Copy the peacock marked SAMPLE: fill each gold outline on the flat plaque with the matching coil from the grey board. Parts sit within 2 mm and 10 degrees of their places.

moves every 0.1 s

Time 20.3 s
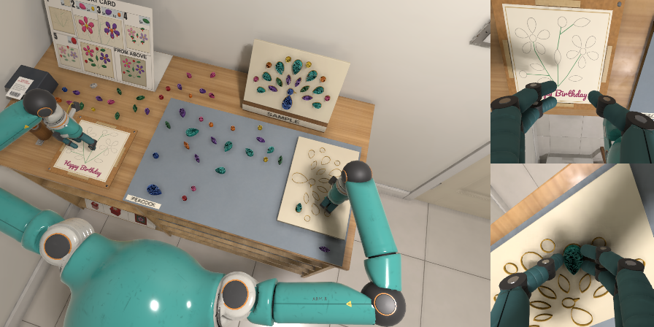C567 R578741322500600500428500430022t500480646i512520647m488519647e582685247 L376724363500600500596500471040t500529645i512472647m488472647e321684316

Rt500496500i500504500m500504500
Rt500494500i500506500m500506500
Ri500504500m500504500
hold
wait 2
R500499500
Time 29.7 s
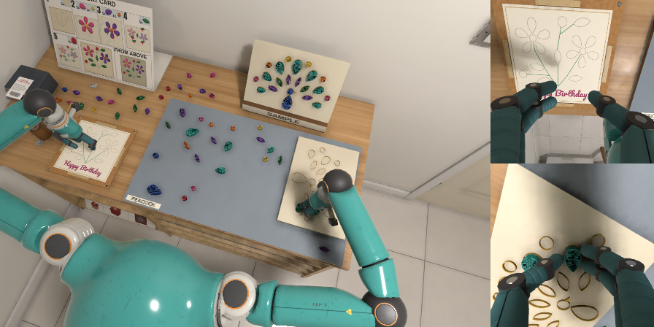C567 R565741316500600500403500476024t500479646i512520647m488520647e582685243 L376724363500600500596500471040t500529645i512472647m488472647e321684316

hold
hold
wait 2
R500498500
R500495500
R500491500
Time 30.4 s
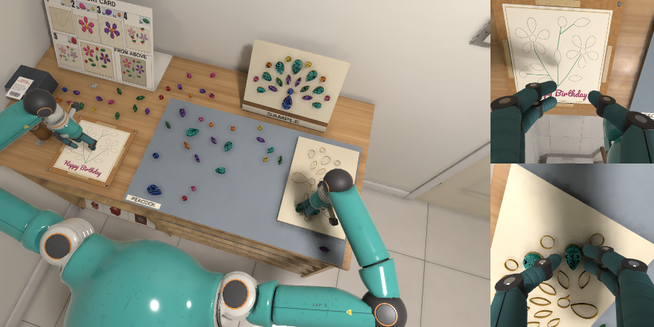C567 R565740316500600500403500476028t500477646i512522647m488522647e582685243 L376724363500600500596500471040t500529645i512472647m488472647e321684316

R498488500
R490488502
R480490504
R466495507
R454498509e500496526
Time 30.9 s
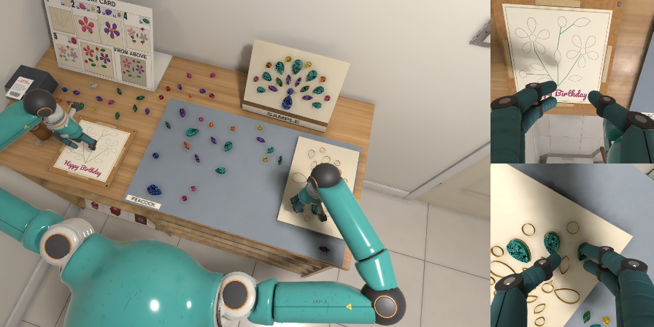C567 R553735318500600500403500476028t500477646i512522647m488522647e582684248 L376724363500600500596500471040t500529645i512472647m488472647e321684316

R447500511
R443500512
R441501512500500500500
R440500512e487492551
R441500512
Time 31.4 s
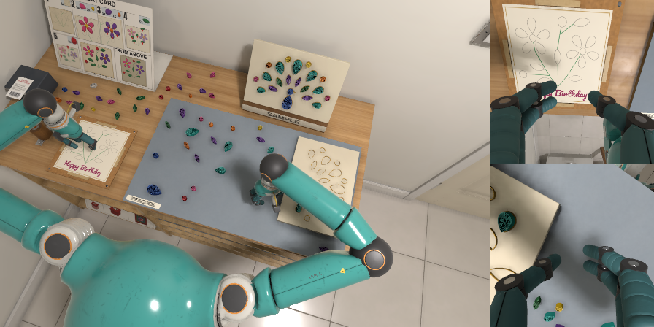C567 R522735324501600500403501476028t500477646i512522647m488522647e578681272 L376724363500600500596500471040t500529645i512472647m488472647e321684316

R440499512
R440500512
R441500512e466492551
R441500512e461489547
R441500512
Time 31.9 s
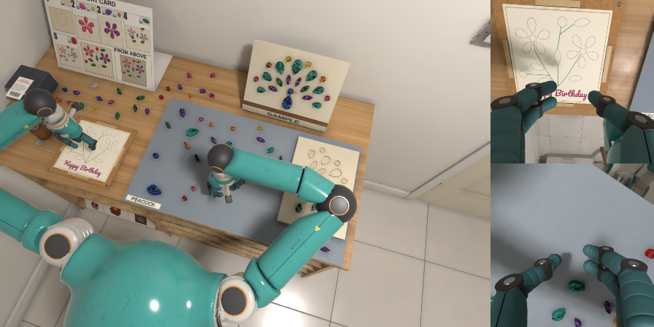C567 R489735331501600500403501476028t500477646i512522647m488522647e561676301 L376724363500600500596500471040t500529645i512472647m488472647e321684316

R445500511
R451500510
R459502508
R468505506
R480508504e483501510
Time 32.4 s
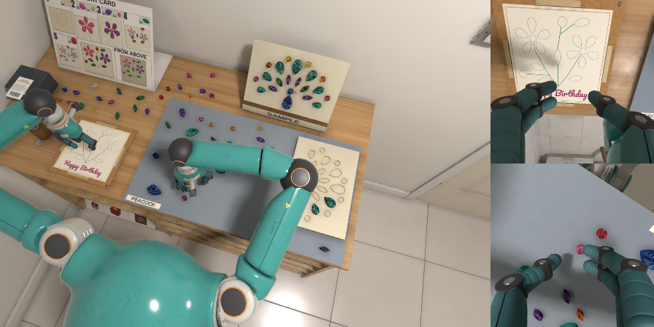C567 R466736335501600500403501476028t500477646i512522647m488522647e539676317 L376724363500600500596500471040t500529645i512472647m488472647e321684316

R490509502e492502505
R496506501e498502502
hold
hold
hold
R500507500t500502499i500498499m500498499
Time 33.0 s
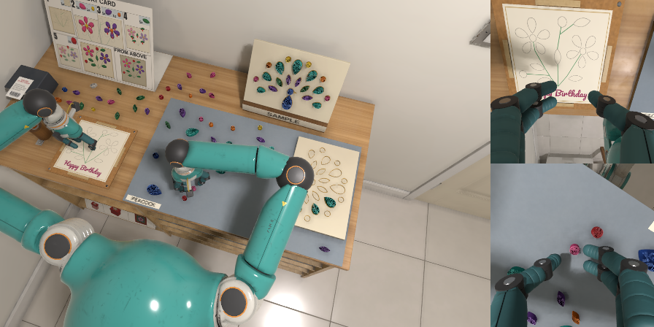C567 R464738335500600500403500476028t500477646i512522647m488522647e537676319 L376724363500600500596500471040t500529645i512472647m488472647e321684316

R500513500t500505499i500496499m500495499
R500514500t500501500i500499500m500499500
R500511500t500503499i500497499m500497499
R500508500t500501500i500498500m500499500
R500505500t500502500m500498500
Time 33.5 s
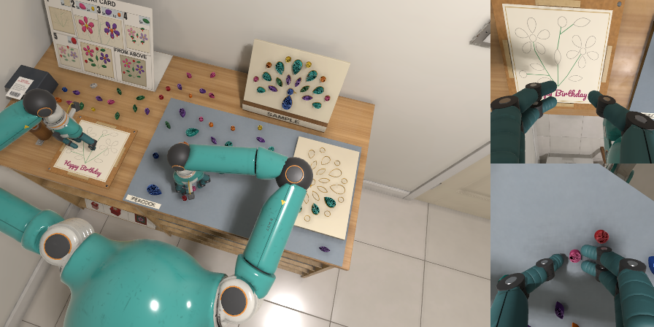C567 R464744335500600500403500476021t500480645i512519646m488519646e537680320 L376724363500600500596500471040t500529645i512472647m488472647e321684316

Rt500504499i500497499m500497499
R500501500t500500501i500500501m500499501
Rt500501500i500499500m500499500
Rt500498501i500502501m500501501
Rt500503500i500497500m500496500
Rt500504500i500496500m500495500
Ri500495500m500495500
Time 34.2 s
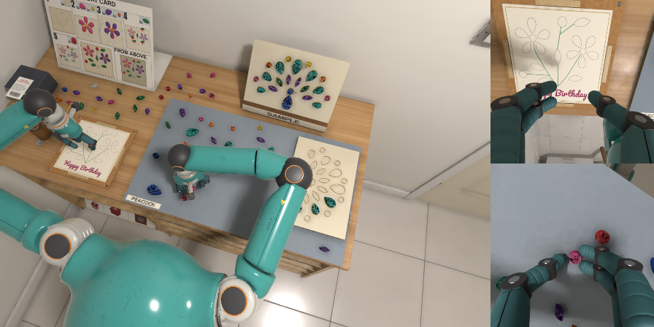C567 R464745335500600500403500476015t500484645i512516646m488515647e537680320 L376724363500600500596500471040t500529645i512472647m488472647e321684316

Rt500504500i500495500m500495500
Rt500504500i500495500m500495500
Rt500504500i500495500m500495500
Rt500501500i500499500m500499500
R500500500t500504498i500497498m500497498
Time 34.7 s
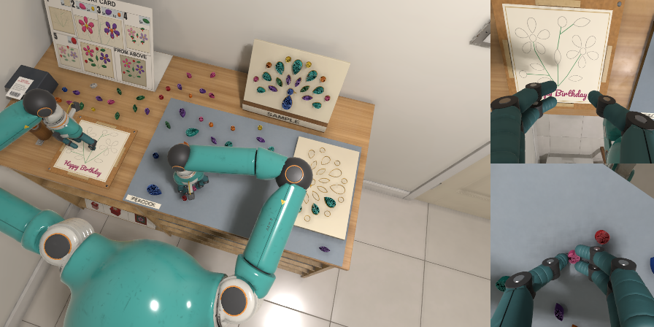C567 R464745335500600500403500476008t500487646i512512647m488511647e537680320 L376724363500600500596500471040t500529645i512472647m488472647e321684316

R500500500t500505498i500496498m500496498
R500498500t500507498i500495498m500495498
R500495500t500506498
R500490500
R501487500i500494498m500497499
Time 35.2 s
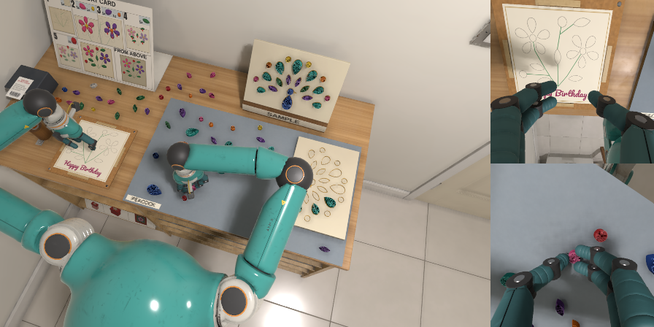C567 R464742335500600500403500476006t500488646i512512647m488509646e537679320 L376724363500600500596500471040t500529645i512472647m488472647e321684316

R505483498
R513481496e512488489
R528485492e525490481
R542491488e538497474
R552496485e546504467
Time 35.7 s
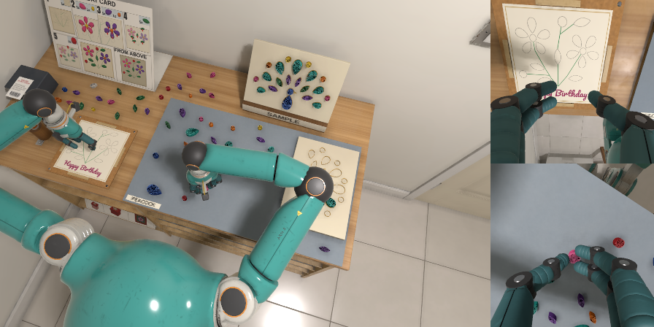C567 R479735331500600500403500476005t500488646i512512647m488509646e548675312 L376724363500600500596500471040t500529645i512472647m488472647e321684316

R556499484e547505460
R558501484e545506454
R558500484e542507449
R557500484e536508447
R556501483e531508444
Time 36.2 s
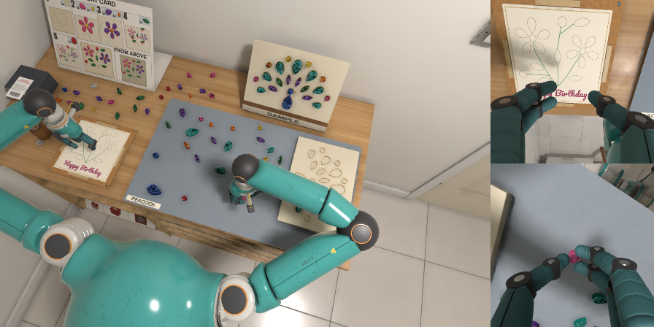C567 R510735323499600500403500476005t500488646i512512647m488509646e572679286 L376724363500600500596500471040t500529645i512472647m488472647e321684316

R557500483e525508442
R557500484e519507441
R558500484e513505441
R555500484
R551500485
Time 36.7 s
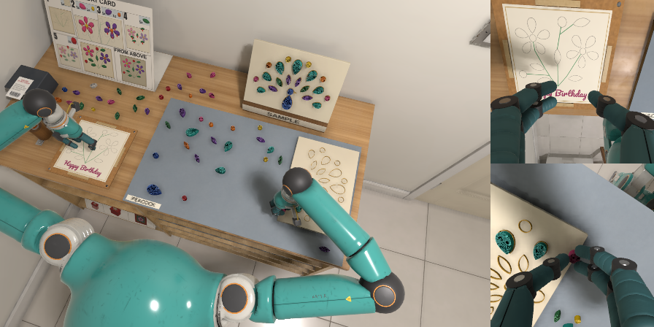C567 R541735314499600500403499476005t500488646i512512647m488509646e581682254 L376724363500600500596500471040t500529645i512472647m488472647e321684316

R548501487
R539503489
R530505492
R519508495
R508510498
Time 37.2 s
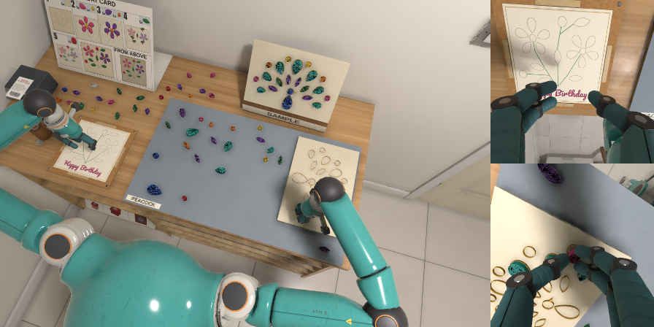C567 R558738309500600500403500476005t500488646i512512647m488509646e581684238 L376724363500600500596500471040t500529645i512472647m488472647e321684316

R503507499
hold
hold
hold
R499502501
R498504502
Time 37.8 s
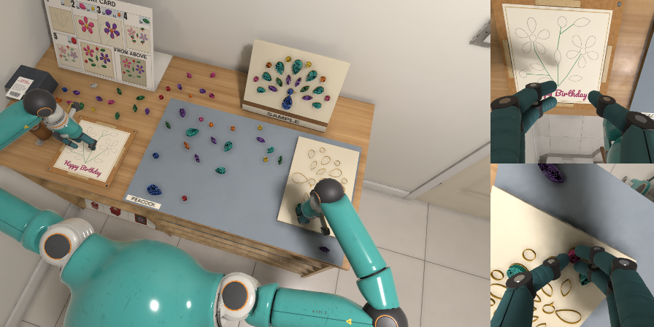C567 R558739309500600500403500476005t500488646i512512647m488509646e581684238 L376724363500600500596500471040t500529645i512472647m488472647e321684316

R499504501
R500503500
R500503500t500506497m500498499
R500503500
hold
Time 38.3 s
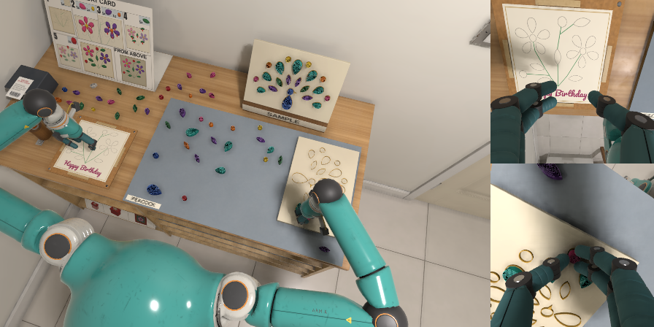C567 R558741310500600500403500476005t500488645i512511646m488509646e581684238 L376724363500600500596500471040t500529645i512472647m488472647e321684316

hold
Rt500504498i500496499m500498500
Rt500501500i500499500m500499500
Rt500499500i500501500m500501500
Rt500498500i500502500m500503500
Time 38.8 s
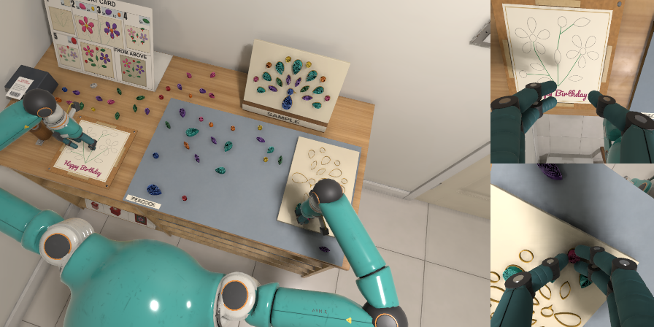C567 R558741310500600500403500476007t500486646i512512646m488510646e581684238 L376724363500600500596500471040t500529645i512472647m488472647e321684316

Rt500498500i500503500
hold
Rm500502500
Rm500501500
Rm500502500
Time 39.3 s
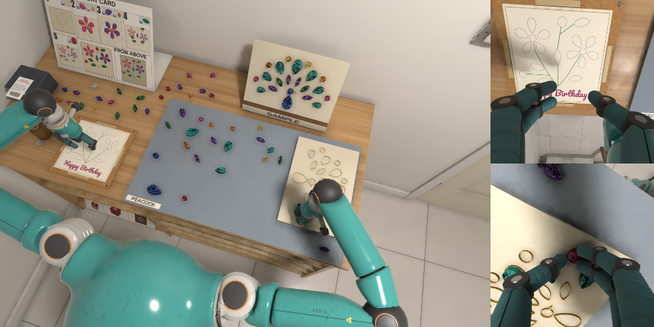C567 R558741309500600500403500476011t500485646i512514646m488513646e581684238 L376724363500600500596500471040t500529645i512472647m488472647e321684316

Rm500502500
hold
Rt500496500i500504500m500505500
R500497500t500487500i500512500m500513500
R500494500i500512500
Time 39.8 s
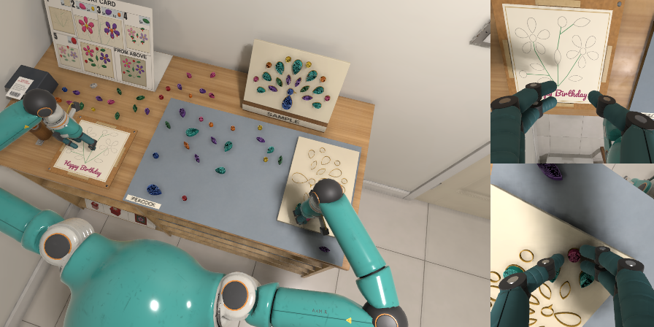C567 R558740310500600500403500476025t500478646i512520646m488521646e581684238 L376724363500600500596500471040t500529645i512472647m488472647e321684316

R500491500
R499489501
R492489508500502500500
R484490516500504500500
R474495527500507500500
